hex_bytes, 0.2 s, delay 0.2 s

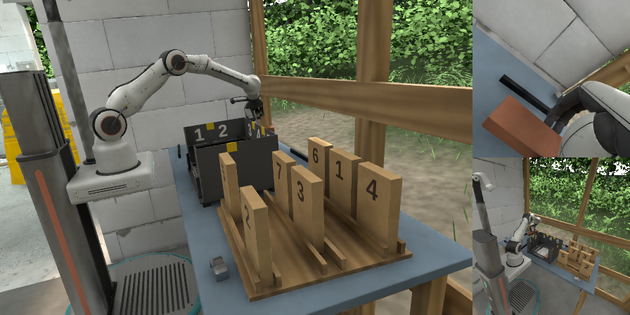R 60 385 1604, 14 99 5, -12 -3 99, 50, tips 21 30 177, 33 101 178, 9 101 178, -14 57 86, -30 57 77. Base. Camera 475, -4 32 95, 99 11 0

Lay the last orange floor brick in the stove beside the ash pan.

7D26815ED86A7F7ABEBED8008008008008008008008008007F48087E27F980A7E9800800800
